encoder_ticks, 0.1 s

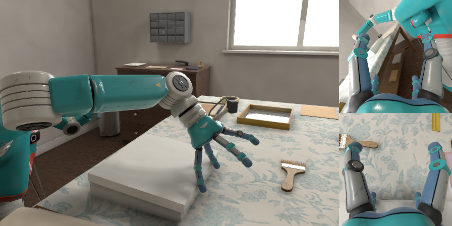R joints 128 85 -120 82 79 -66 -158, 606 -579 75, 47 -47 -75, -88 -14 -46, 126, tips 0 -83 117, 83 0 117, 0 83 117, -83 0 117. L joints 44 35 6 98 -48 100 -131, 404 197 60, -42 -90 -7, -91 41 10, 126, tips 0 73 123, 73 0 123, 0 -73 123, -73 0 123. Torso joints 229. Camera 284 -1045 361, 34 90 -28, 94 -35 -1
3505,3015,688,2976,2948,1299,253,126,0,-83,117,83,0,117,0,83,117,-83,0,117,2553,2442,2115,3164,1506,3190,552,126,0,73,123,73,0,123,0,-73,123,-73,0,123,229

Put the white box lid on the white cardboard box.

3509,3020,688,2991,2943,1294,263,126,0,-83,117,83,0,117,0,82,117,-83,0,117,2553,2442,2115,3164,1506,3190,552,126,0,73,123,73,0,123,0,-73,123,-73,0,123,229
